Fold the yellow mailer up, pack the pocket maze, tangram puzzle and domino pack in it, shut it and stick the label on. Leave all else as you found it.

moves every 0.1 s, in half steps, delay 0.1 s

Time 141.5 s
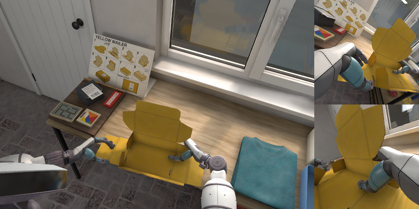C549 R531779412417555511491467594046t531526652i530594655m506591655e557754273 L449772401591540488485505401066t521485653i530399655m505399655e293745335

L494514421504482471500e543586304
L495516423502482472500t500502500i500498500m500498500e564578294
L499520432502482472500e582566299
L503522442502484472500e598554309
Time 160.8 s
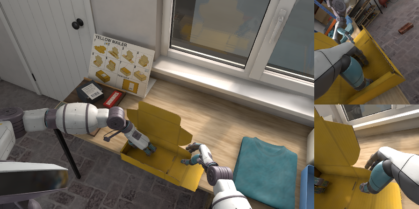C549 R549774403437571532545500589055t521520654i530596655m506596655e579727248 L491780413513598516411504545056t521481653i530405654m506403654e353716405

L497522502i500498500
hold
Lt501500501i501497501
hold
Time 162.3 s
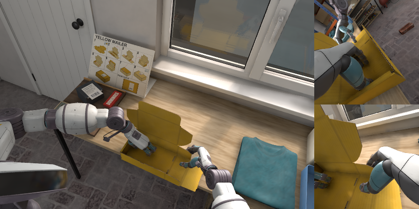C549 R546774397437571532545500589056t521520654i530596655m506596655e580726243 L491780413513598516411505545056t521480653i530404654m506403654e352717405

R422496476500518500500e472546471
R417498497500524500500e445592485 Li501494501
R418502518500530500500i500497500 Lt501503501
R424502534500534500500
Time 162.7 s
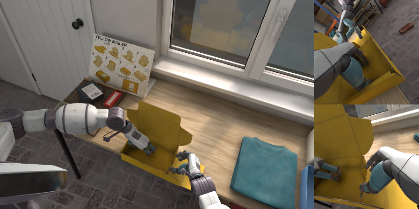C549 R532773391441571539555500584056t521520654i530598655m506596655e575734236 L491780413513598516411505545056t521480653i530405654m506403654e352717405

R435502553500536500500i500498500
R446502562500536500500 Li501493501
R466504548500524500500
R488504521i501500500
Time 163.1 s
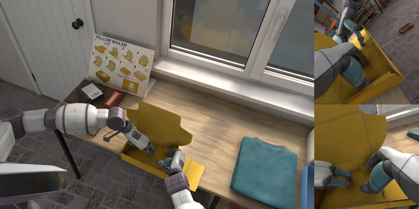C549 R519773400452571552573500568055t521520654i529595655m506596655e556757244 L491780413513598517411504545056t521480653i530404654m506403654e352717405

R521504485500492500500i501501499
R543502457500478500500e568428447 Lt502505500i500493501
R558500443498472501500
R561498440498470501500i500502500 Lt502505500
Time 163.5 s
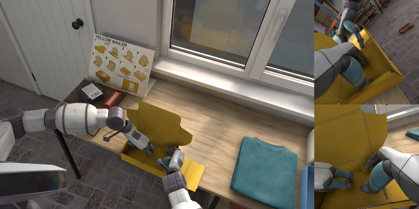C549 R521773398451571551572499570055t521520654i530594654m506596655e558755242 L491780413513598517411504545056t521479653i530404655m506403654e352717405

R571502448498470501500
R585504458498470501500 Lt502504500i501492501
R591506466500474503500
R589504470501476502500
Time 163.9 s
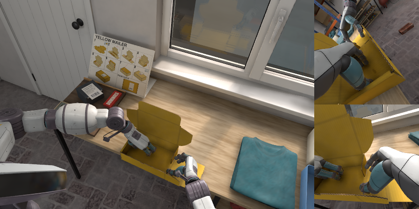C549 R534773387442571539556500583055t521520654i530596654m506596655e574732231 L491780413514598516411505545057t521481653i530404655m506403654e352717405

R577504463501478502500 Li501491501
R562502449500482500500
R527504434498488501500
R486504427 Lt501503501i501490501
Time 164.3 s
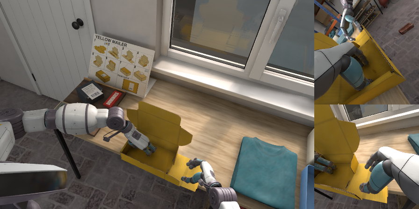C549 R549773378437571531543500590055t521520654i530596654m506596655e582714226 L491780413514598516411505545057t522481653i530405655m506403654e352717405

R448506451
R423508495500498500500
R434508541e491550536 Li501490500
R468506569e492558555 Lt501503500
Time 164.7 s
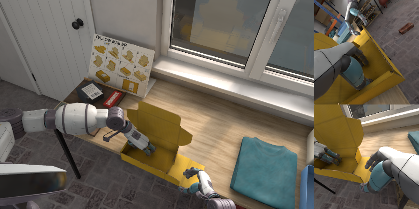C549 R541773368436571529541499591055t521520654i530596654m506596655e583709219 L491780413513598517411505545058t522481654i530404655m506403654e352717405

R496502581
R497502583
R483502577500498500500
R462504568500496500500 Li501493501
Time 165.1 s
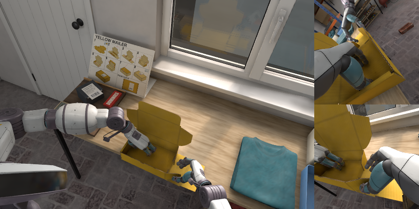C549 R536774383435571528540500592057t521519654i530596654m506596655e581721232 L491780413513598517411504545059t521482654i530402654m506403654e352717405

R443504555500490500500 Lt501502500
R430502539500484500500t501502499i499500501
R426502523500478500500t502502499
R425504504500474500500 Lt501501500i501493501
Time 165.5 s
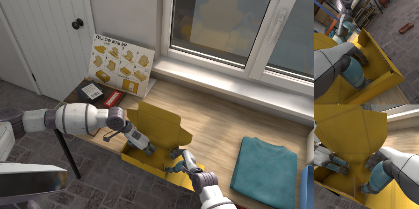C549 R526774394433571523533500594056t520520653i530596654m506596655e578730244 L491780413513598517411504545059t522482653i530402655m506403654e352717405

R441506495500476500500
R469504497 Li501494501
R510502498500502500500t502497501 Li501494500
R551496493501516502500t502496501e513478469
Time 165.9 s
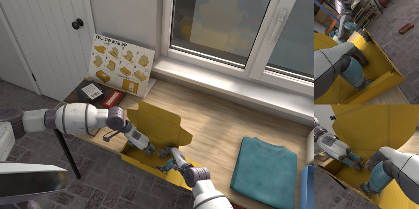C549 R514774393431571513519500598052t520523652i529596655m505596655e576733250 L491780413513598516411505545059t522482653i530403655m506403654e352717405

R584490490500526503500t502496501e518466453 Lt501500499
R596488491501528504500
R593490479503532508500t500496500i500502500m500502500
R587494454506538513500t499498500 Lt501500500i501494501
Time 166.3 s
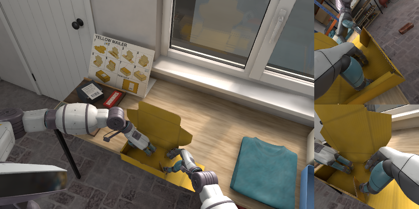C549 R528772392432570524533500594056t523519653i529596655m506596655e579727243 L491780413513598517411504545058t522482653i530403654m506403654e352717405

R572498440508538514500t499498500i500503500m500503500e504460402
R543500443509532513500t499499500e499470418 Lt500500501
R522502455511526512500e491486431
R515504458510524510500t499500500e480506436
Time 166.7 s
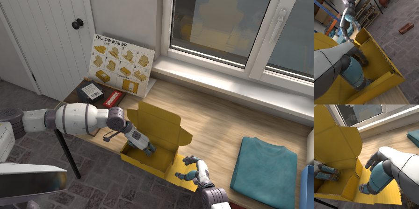C549 R542770382435562544555499583061t522517653i529599655m505599655e580720225 L491780413513598517411505545058t522481653i530403654m506403654e352717405

R504504461510520510500t499498500i500502500m500502500e469524434 Li500495501
R487508460512518511500e455544436 Lt500501500
R478510464514516510500e444560437 Li500496501
R475512464513514508500t500499500e433568435
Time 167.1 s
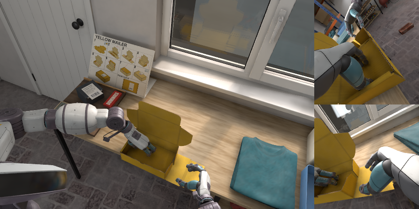C549 R543770374438553558567497574064t521516653i529600655m505600655e574724212 L491780413513598516411505545057t521480653i530402655m506403654e352717405

R474512462513514508500t500499500i500501500m500501500e421572433 Lt500501500i501496501
R469512456517518510500t500498500i500502500m500502500e397584426
R459514448521520512500e369594418 Lt500501500
R454516444521520512500e346596420
